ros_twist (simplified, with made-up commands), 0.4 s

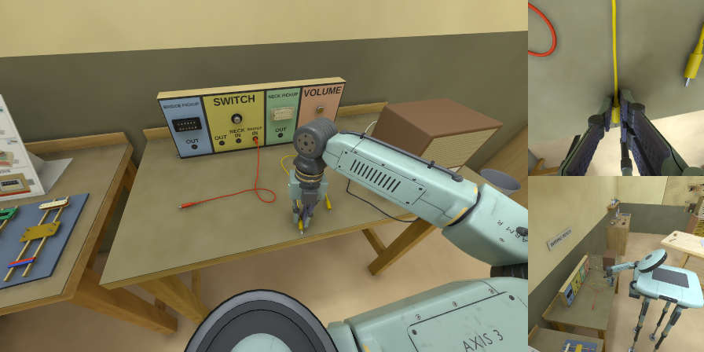R 532 -116 20, -12 0 -99, -6 -100 0, 11. Base. Head -2 45. Camera 237 -3 479, 71 -2 -70, -3 -100 0

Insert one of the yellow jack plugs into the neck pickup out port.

twist: {linear: {x: 0.000, y: 0.000, z: 0.007}, angular: {x: 0.00, y: 0.00, z: 0.00}}
gripper: {position: 0.000}
cmd_vel: {linear: {x: 0.000, y: 0.000}, angular: {z: 0.000}}
head: {pan: 0.00, tilt: 0.00}
